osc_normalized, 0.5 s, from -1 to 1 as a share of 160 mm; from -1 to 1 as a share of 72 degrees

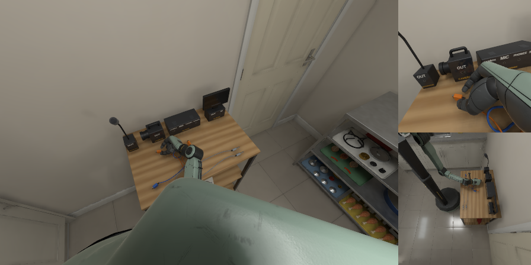R 415 -451 891, 68 31 -67, 42 -91 0, 11, tips 19 35 149, 20 78 150, 8 53 90, -13 48 80. Base. Head -71 53. Camera 54 -70 1694, 20 -57 -80, -95 -32 0

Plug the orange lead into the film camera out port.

[0.055, 0.024, -0.062, 0.000, 0.000, 0.000, 0.80, 0.000, 0.000, 0.000, 0.000, 0.000, 0.000, 0.000, 0.000, 0.000, 0.000, 0.000, 0.000, 0.000, 0.000, 0.000, 0.000, 0.000]
